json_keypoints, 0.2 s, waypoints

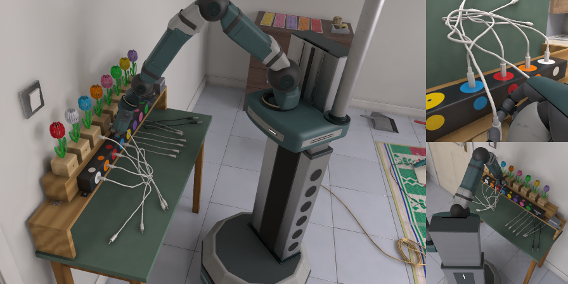R 583 -304 245, 25 -77 -58, 47 62 -62, 1, tips 18 34 106, 19 55 108, 7 45 62. Base. Camera 877 855 1040, -44 -68 -59, -86 50 7
{"arm": {"points": [553.5, -211.7, 315.2, 578.1, -310.9, 251.5, 588.0, -298.0, 238.5], "thumb": [17.9, 34.2, 106.4], "index": [19.2, 55.0, 108.5], "middle": [6.8, 44.9, 62.3]}, "base": [0.0, 0.0, 0.000]}

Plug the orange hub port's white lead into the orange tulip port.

{"arm": {"points": [556.7, -213.6, 315.0, 581.5, -313.0, 251.5, 591.4, -300.0, 238.5], "thumb": [17.9, 41.4, 102.3], "index": [20.6, 45.7, 103.0], "middle": [6.8, 45.0, 63.2]}, "base": [-0.1, 0.0, 0.000]}
